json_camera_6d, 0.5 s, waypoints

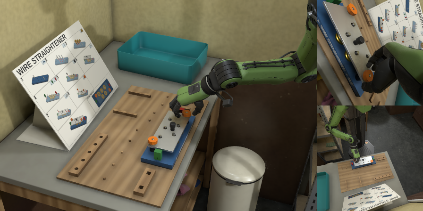R 94 24 1301, -3 54 84, -100 0 -4, 39, tips 15 20 124, 23 74 125, 6 74 125, -10 40 66. Base. Camera 808, 2 -83 -55
{"arm": {"position": [0.094, 0.024, 1.301], "rotation": [0.016, 0.842, -0.538, -0.999, -0.004, -0.035], "gripper": 0.039, "thumb": [0.015, 0.020, 0.124], "index": [0.023, 0.074, 0.125], "middle": [0.006, 0.074, 0.125], "ring": [-0.010, 0.040, 0.066]}, "base": [0.000, 0.000, 0.000]}

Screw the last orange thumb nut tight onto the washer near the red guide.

{"arm": {"position": [0.094, 0.024, 1.301], "rotation": [0.021, 0.844, -0.536, -0.999, 0.003, -0.036], "gripper": 0.029, "thumb": [0.015, 0.025, 0.124], "index": [0.024, 0.069, 0.125], "middle": [0.006, 0.070, 0.126], "ring": [-0.010, 0.040, 0.067]}, "base": [0.000, 0.000, 0.000]}
